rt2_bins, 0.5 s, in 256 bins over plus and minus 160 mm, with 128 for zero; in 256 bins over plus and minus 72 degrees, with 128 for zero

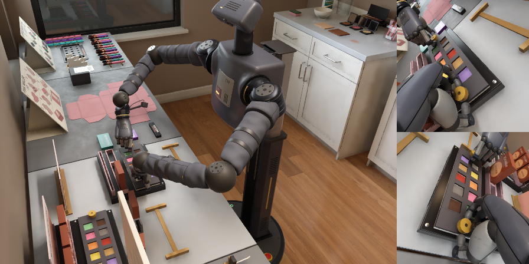R 472 -211 39, 0 -1 -100, 21 98 -1, 18, tips 16 24 106, 17 70 107, 7 44 68, -10 41 60, -22 41 54. L 473 47 39, 0 1 -100, 14 99 1, 18, tips 17 -23 107, 17 -70 107, 6 -43 72, -10 -42 63, -22 -39 58. Base. Camera 726 1104 1019, -34 -75 -56, -91 41 1

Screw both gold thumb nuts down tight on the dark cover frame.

0 127 130 128 128 128 202 207 128 128 128 128 128 128 128 128 131 128 127 130 128 128 131 127 128 128 128 128 201 206 128 128 128 128 128 128 128 128 129 128 129 129 128 128 128 128 128 128
